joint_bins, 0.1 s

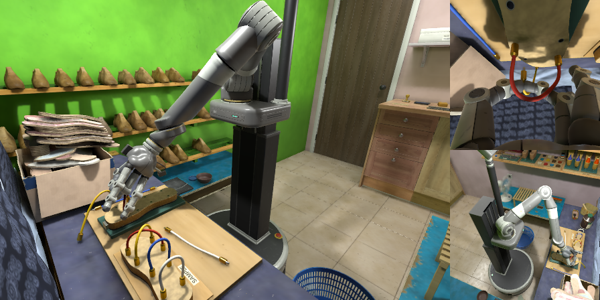R joints -56 62 -48 123 -4 -33 -15, 664 46 106, 70 -15 -69, 21 98 0, 0, tips 0 -13 159, 30 94 176, 0 6 162, -30 103 173. Torso joints 798. Base. Camera 861 732 498, -66 -66 -36, -71 70 3

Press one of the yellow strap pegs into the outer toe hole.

128 129 128 128 129 127 128 0 128 128 128 128 128 128 128 128 128 128 128 128 128 128 128 128
